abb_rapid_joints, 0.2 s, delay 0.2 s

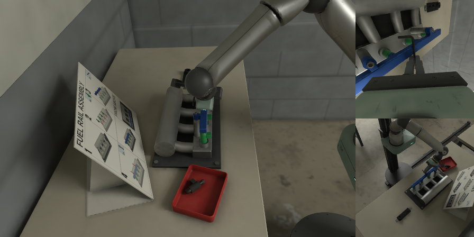R joints 26 42 44 96 -67 89 -130, 557 -116 143, -12 -70 -70, -13 -69 71, 5. Torso joints 517. Camera 542 708 729, 12 -77 -63, -99 -10 -8
MoveAbsJ [26.2,41.8,43.8,95.5,-66.9,89.2,-129.8], vmax, fine, tool0;
g_MoveTo 4.6;
Set_torso [516.8];

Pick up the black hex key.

MoveAbsJ [26.2,41.9,43.8,95.2,-66.7,89.4,-130.3], vmax, fine, tool0;
g_MoveTo 19.6;
